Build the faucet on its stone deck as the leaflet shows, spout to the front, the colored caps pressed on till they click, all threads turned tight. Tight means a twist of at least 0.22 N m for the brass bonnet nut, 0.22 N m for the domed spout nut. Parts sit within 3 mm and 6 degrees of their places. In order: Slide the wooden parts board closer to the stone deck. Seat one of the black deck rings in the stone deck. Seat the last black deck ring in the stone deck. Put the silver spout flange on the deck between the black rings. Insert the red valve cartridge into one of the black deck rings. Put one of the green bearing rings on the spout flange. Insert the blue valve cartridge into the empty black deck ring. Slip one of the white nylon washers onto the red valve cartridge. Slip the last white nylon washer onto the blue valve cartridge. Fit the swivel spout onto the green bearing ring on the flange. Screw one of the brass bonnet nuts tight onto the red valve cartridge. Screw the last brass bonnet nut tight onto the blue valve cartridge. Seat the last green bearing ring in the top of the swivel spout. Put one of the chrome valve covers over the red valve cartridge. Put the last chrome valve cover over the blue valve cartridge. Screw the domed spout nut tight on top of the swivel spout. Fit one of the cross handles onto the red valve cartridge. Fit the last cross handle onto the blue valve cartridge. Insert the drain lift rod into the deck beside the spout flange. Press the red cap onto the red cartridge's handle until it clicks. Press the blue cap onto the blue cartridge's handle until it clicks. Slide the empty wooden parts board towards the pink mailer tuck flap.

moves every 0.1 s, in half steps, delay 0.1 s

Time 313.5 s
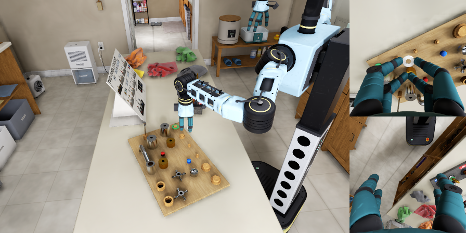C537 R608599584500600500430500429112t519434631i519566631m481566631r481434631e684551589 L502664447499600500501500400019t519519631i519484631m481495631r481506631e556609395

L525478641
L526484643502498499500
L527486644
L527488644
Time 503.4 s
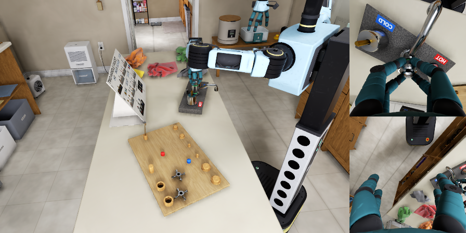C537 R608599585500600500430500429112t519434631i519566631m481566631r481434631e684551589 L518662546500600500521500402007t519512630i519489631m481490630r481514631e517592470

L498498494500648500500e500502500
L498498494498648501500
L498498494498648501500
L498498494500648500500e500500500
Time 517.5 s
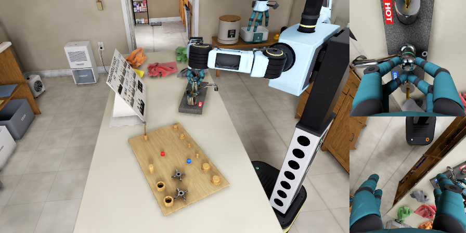C537 R608599584500600500430500429112t519434631i519566631m481566631r481434631e684551589 L519662549500600500404500527026t518521631i519479631m481493627r481506626e518594473

Lt500489497i499516495m500499501r500501501
Li499516495
L502500496i499517495m500501500r500499500
Li499515495m500500499r500500499
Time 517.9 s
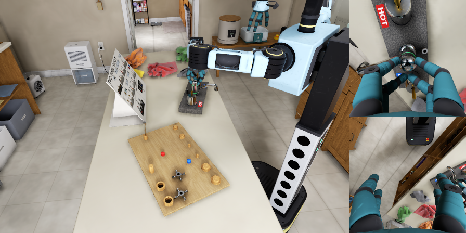C537 R608599585500600500430500429112t519434631i519566631m481566631r481434631e684551589 L520662549500600500408500539026t518521631i519479631m481492627r481507627e518594473

Lt500490497i499514496m500499500r500501500
L502500496500510500500t500491497i499512496m500497501r500503501
L503500495500524500500i499512496
L505500493500536500500t500490497i499514496m500500501r500500501
L506500492500544500500t500488496i499517495m500503499r500497499
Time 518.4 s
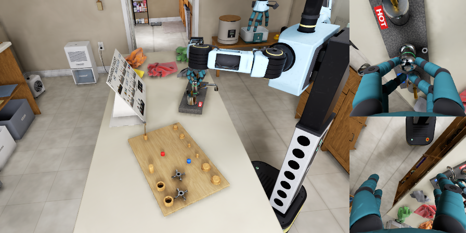C537 R608599585500600500430500429112t519434631i519566631m481566631r481434631e684551589 L520662549500600500411500545026t518521631i519478631m481490628r481509628e518594473

L508500491500546500500t500486495i499519493m500506497r500494497
L508500491500548500500t500487496i498518494r500496498
L508500491500548500500t500488496i498517494m500502499r500498499
L507498489500550500500i498516495m500501500r500499500e500494500
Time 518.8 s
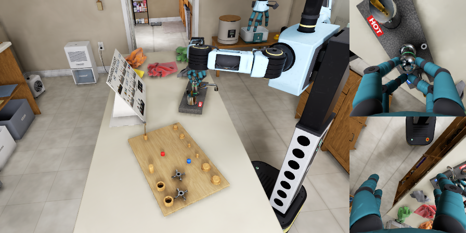C537 R608599585500600500430500429112t519434631i519566631m481566631r481434631e684551589 L521663549500600500425500566026t519521631i519479631m481493627r481507627e518594473

L505498491500542500500i498517495
Lt500487496i498517494m500502499r500498499
Li498517494
Li498517494
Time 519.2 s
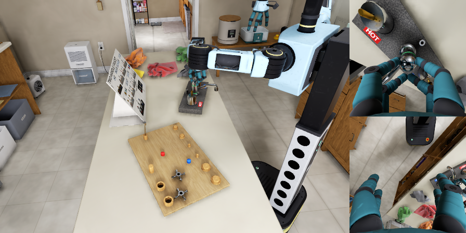C537 R608599585500600500430500429112t519434631i519566631m481566631r481434631e684551589 L522662548500600500439500579026t519521631i519479631m481493627r481507627e518594472

Li498516494m500501499r500499499
Li498516494
L502500496500504500500i498516494
L504500492500518500500t500486496i498518494m500503499r500497499
L505500491500532500500t500485495i499519493m500504498
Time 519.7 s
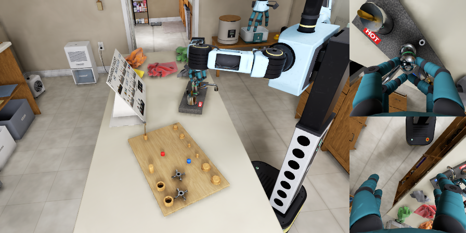C537 R608599585500600500430500429112t519434631i519566631m481566631r481434631e684551589 L522662548500600500441500580026t519521631i519479631m481493627r481507627e518594472

L505498488500544500500i499519493r500496498
L505500488500552500500i499518494
L504500486500554500500i499518494m500503499r500497499
L504500486500554500500t499486495i499518494
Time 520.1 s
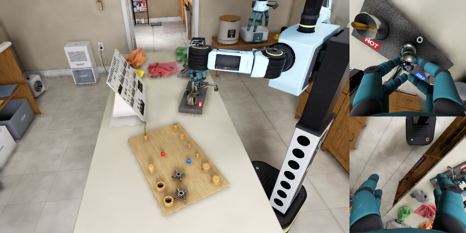C537 R608599585500600500430500429112t519434631i519566631m481566631r481434631e684551589 L522662547500600500461500592026t520521631i519479631m481493626r481506626e518594471

L504498486500554500500
L504498486500552500500
L504498489500538500500
Lt499483495i499519493m500505498r500495498
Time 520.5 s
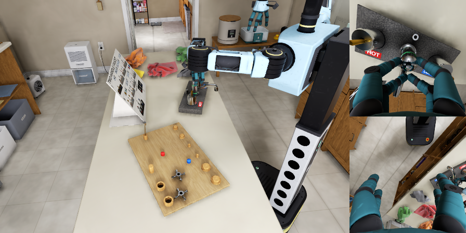C537 R608599585500600500430500429112t519434631i519566631m481566631r481434631e684551589 L522662545500600500488500599026t520522631i519480631m481493627r481506627e517595470

Lt499483494i499520492m500506497r500494497
Li499520492
Li499519493m500505498r500495498
Li500518493m500504498r500496498
L507498499500482500500t499492498i500509497m500502499r500498499e502492509
